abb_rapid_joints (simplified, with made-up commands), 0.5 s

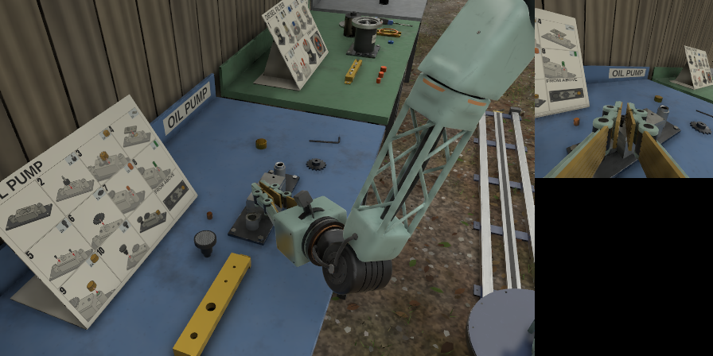R joints -43 63 98 -91 76 -21, 862 332 91, 74 -64 -21, -65 -76 1, 8. Torso joints 143. Camera 581 1038 700, 28 -75 -60, -94 -35 -1
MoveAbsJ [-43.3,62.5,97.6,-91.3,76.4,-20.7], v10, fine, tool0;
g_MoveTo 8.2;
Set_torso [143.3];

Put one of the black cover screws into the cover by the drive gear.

MoveAbsJ [-43.4,63.2,97.2,-91.0,76.1,-21.3], v20, fine, tool0;
g_MoveTo 0.0;
